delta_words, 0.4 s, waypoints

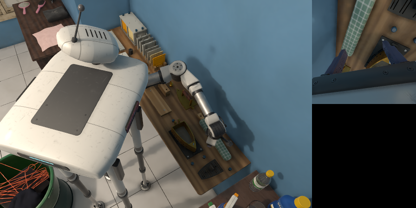R 316 1134 587, 14 95 29, -43 32 -84, 86. Base. Camera 1272, 0 81 59, 100 0 0

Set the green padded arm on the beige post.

R right 47 down 17 away 37 tipaway 6 cw 16 tipleft 18 B500500500
